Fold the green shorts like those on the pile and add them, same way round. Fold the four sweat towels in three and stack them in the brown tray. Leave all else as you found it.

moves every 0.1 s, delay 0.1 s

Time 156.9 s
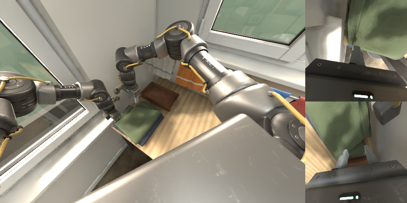C553 R467636356498600502422497562049e525543353 L436662332500600500582500443000e400556297 E475553

R517490489503512504506e524493505 L493520505e505514501
R517491489502513505500e523493505 L493518505e505511502
R516491488502513505506 L492516505
R516491488502513505500 L495510503500500500500
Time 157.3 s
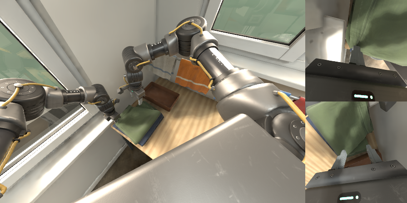C553 R474632352492599507433490574061e535541356 L433670333500600500582500443000e402561297 E475553

R515492489503513505506 L498503501
R516493489503513505500 L500492499
R515494490503513504507 L501481500500500500510
R515494490502513504500 L502474498500500500508
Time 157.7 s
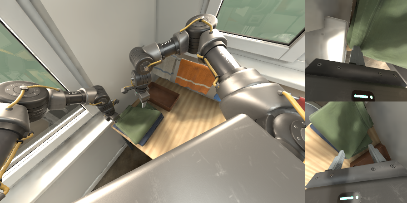C553 R480629348487598512449482584073e543540357 L432671334500600500582500443000e402562297 E475553

R513494490502513505505 L503470496500500500514
R512495491502512505500e505489498 L505469493
R512496491503512504506e500483497 L507468491500500500518
R511496491503512504500e498485497 L509470488
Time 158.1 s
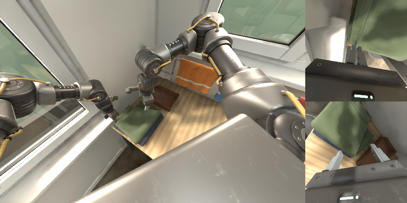C553 R485627344483597518465477591085e547538357 L433660333500600500582500443013e399554296 E475553

R510497491502511504505 L509471486500500500508
R509497493502511504500 L511473485e497476497
R509499494502510503504 L511475484499500500508
R508499494502510503500e492493498 L512478483
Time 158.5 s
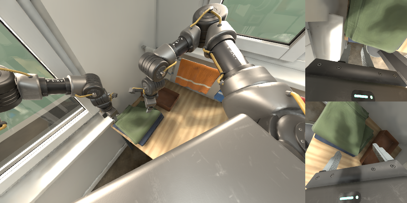C553 R490625341481595524481472594096e546533356 L437649328500600501582500443033e397545295 E475553

R506499494502509503500e492490498 L510482483
R503499496e494492498 L506489489500500500500
R501500498 L502496495
R500500500500500500500
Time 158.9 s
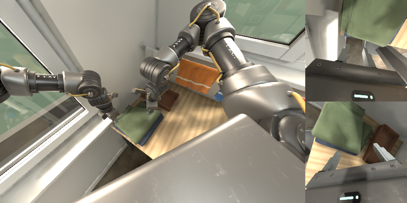C553 R492625339480594529493469595100e543531355 L441642322500600500582500443041e397539294 E475553

hold
hold
hold
hold
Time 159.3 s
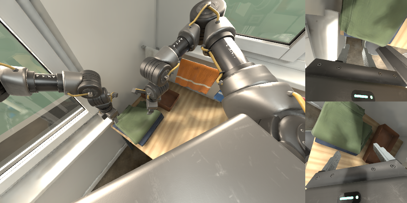C553 R492625339480594529494469595100e543530355 L441641322500600500582500443041e397539294 E475553

R499500499
hold
hold
hold
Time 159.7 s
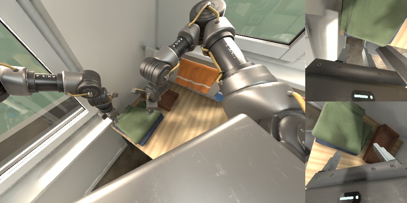C553 R492625339480594529493469595100e543530355 L441641322500600500582500443041e397539294 E475553

B500500497
B502500488
B503500474
B505500459
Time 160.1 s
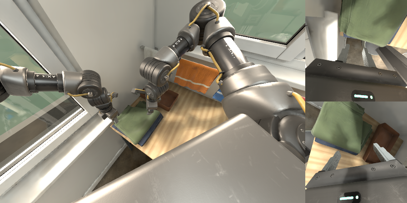C553 R492625339480594529493469595100e542530356 L441641322500600500582500443041e397539293 E475553

R502501501 B507500447
R503500501 L502500501 B508500437
R502500501500501500500 B509499429
R501500500 B510499424
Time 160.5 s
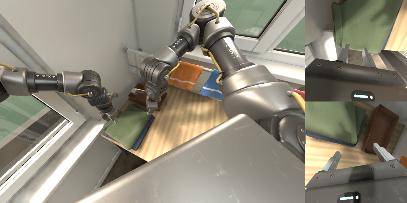C553 R492625339481594529494469595100e543530355 L441642322500600500582500443041e397539294 E475553

L501499500 B510499422
B510499422
B509499423
B509499429
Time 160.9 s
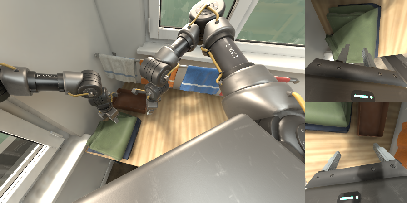C553 R492625339481594529494469595100e539530356 L441641322500600500582500443041e395539290 E475553

B508499438
B507499446
L499500499 B505500459
B503500473
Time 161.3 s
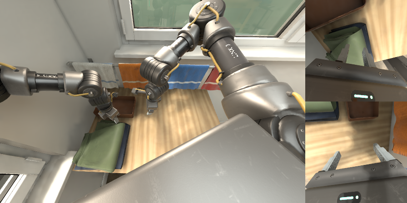C553 R492625338481594529494469595100e541530355 L441641322500600500582500443041e396539292 E475553

R499499499 L498500498 B501500486
R498499499
hold
R498500499500499500500
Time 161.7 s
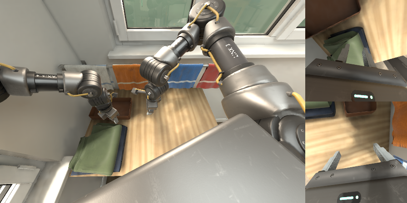C553 R492625339481594529494469595100e543530355 L440642322500600500582500443041e397539294 E475553

R500500500
hold
hold
hold
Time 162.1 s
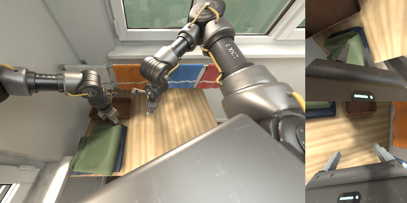C553 R492625339480594529493469595100e543531355 L440642322500600500582500443041e397539294 E475553

hold
E506497
E527487
E558472
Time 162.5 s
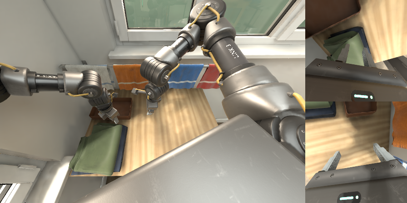C552 R493625339481594529494469595100e544531355 L441642322500600500581500442041e398539295 E476552

E587458
E598452
E587457
E557472
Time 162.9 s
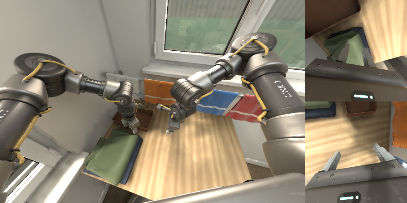C543 R528628333491594534526469592100e582534331 L474645334500600500558500419041e423542323 E494543

hold
hold
hold
hold
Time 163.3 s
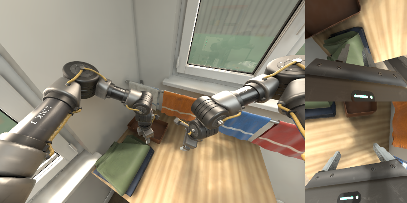C539 R542630327496594535539469587100e595535318 L489646336500600500546500411041e438544332 E503539

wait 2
R492492504501500500495 L495489507502504501500
R484483509501500501490 L489477514504508503500
R477476514501500501500 L485468519505511504500
R476475515501500501493 L484467520505512504500
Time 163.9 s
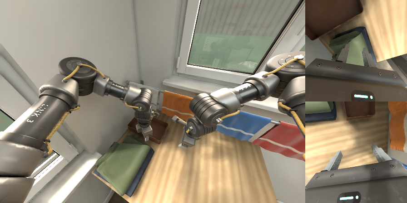C539 R539626329496593536539469587090e593533317 L487641340498600503539504408041e437540331 E503539

R476475517502501501500 L485466522505513504500
R476474519502501501494 L485464525506513505500e495468491
R475474521502500501500 L484464526506513505500e496467489
R474473522502500501493 L484463528507514505500
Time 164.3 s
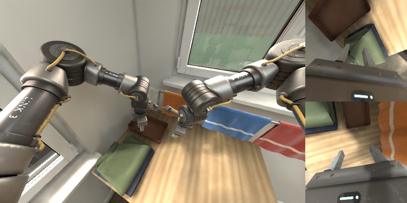C539 R530616336495593538540467586077e587526317 L481627349493599512522513403041e434529329 E503539

R474472523502500501500 L483462529507515505500
R473470524502501501494 L483462530507515505500
R473470526502500501500 L483461532506514505500
R472469527502500501493e479483496 L484460533506513505500
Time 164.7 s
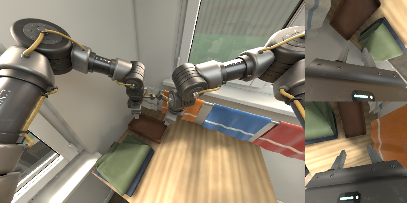C539 R519605345494592540541466585064e580520316 L475612360490597522502522403041e432517324 E503539

R473469529502500501500e478484496 L485459534506513505500
R474468531502501502494e477486496 L485459535507513505500
R475470533502501502500e477490497 L486461536506513505500
R476472534502500501494 L487465537506513505500
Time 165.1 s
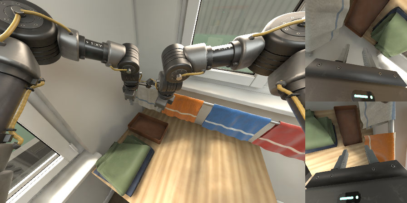C539 R509593357493591542542465584051e572514315 L469597374489594532483530406041e430509320 E503539

R478476535502500501500 L489470538506513504500e498496497
R479481537502500501497 L489474539506512504500e496504502
R481486538502501501500 L491480539505510503500e501508505
R482489540 L493484539504508503500e509508506
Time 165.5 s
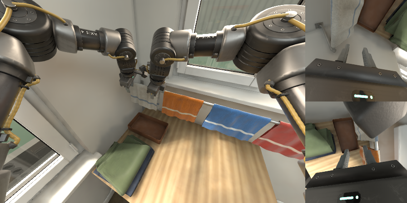C539 R500584371492590543542464583042e561512314 L464585389490591540466535413041e429507318 E503539

R487492541502500501500 L496489539504507503500e514514509
R492496540 L500494538503506502500e518518511
R499505537 L504503536e523525513
R503511533501500500497 L507510531501501501500e526528512
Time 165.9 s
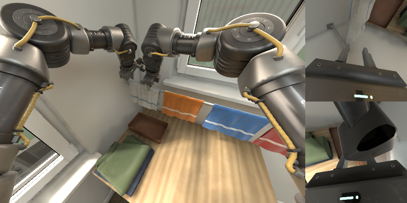C539 R496581386491589545543463582042e549515315 L463581404491589544457537418041e434512321 E503539

R504510521 L506511520
R502505509
L500499500501500500500
hold
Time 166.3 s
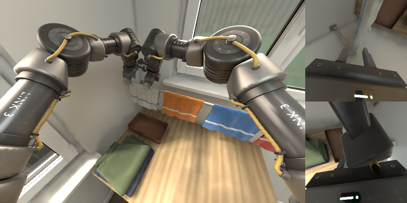C539 R496585393491589545543463582039e543520315 L465585410490589545457537418041e442519324 E503539

hold
hold
hold
hold
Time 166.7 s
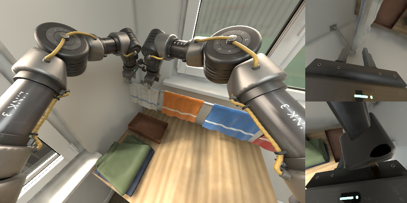C539 R496584393491589545543462582039e544520316 L465584410491589545456537418041e441519325 E503539

hold
hold
hold
hold
